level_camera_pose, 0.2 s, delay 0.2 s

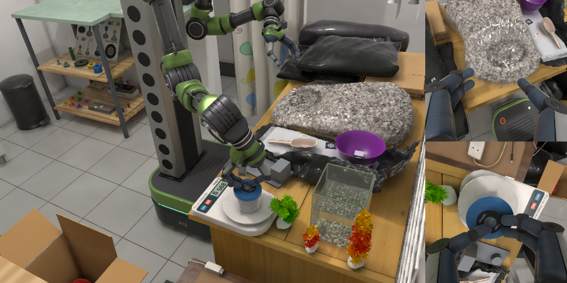R 15 712 768, -12 99 2, -98 -12 16, 15, tips 0 -16 128, 12 16 130, -12 16 131. L 232 654 1430, 39 74 -54, -81 0 -59, 75, tips 0 47 146, 12 -45 147, -12 -45 147. Base. Camera 1504, -6 58 81, 99 10 0
R504678442488599502402488516015t500500500i500500500m500500500 L558663607539574446419500441075t500500500i500500500m500500500 B500500500

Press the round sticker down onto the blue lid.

R503679442488599502402488516041t500482503i500510500m500510499 Lt500499500
